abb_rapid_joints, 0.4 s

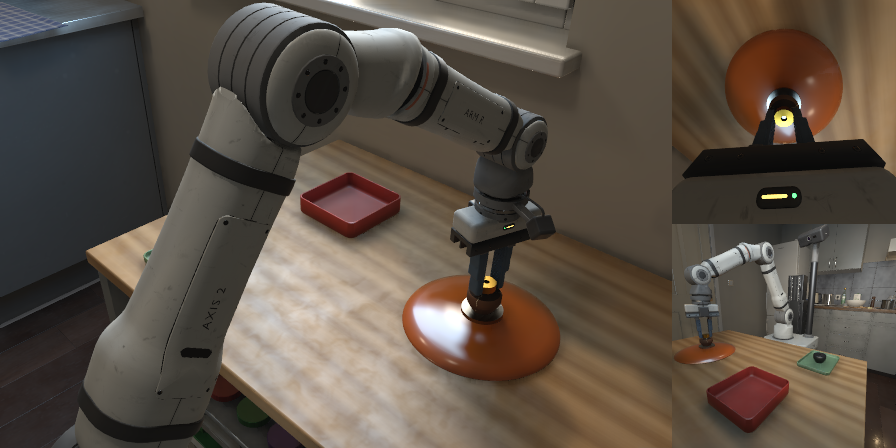R joints 6 25 96 0 59 -75, 599 -55 840, 0 0 -100, -93 36 0, 25. Torso joints 305. Base. Camera -74 -399 1404, 61 58 -54, 69 -73 0
MoveAbsJ [5.9,25.3,95.6,0.1,59.2,-74.9], vmax, fine, tool0;
g_MoveTo 25.0;
Set_torso [305.0];
Set_base [0.0,0.0,0.0];

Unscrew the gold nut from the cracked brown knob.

MoveAbsJ [5.8,25.1,95.9,0.0,58.6,-129.0], vmax, fine, tool0;
g_MoveTo 15.0;
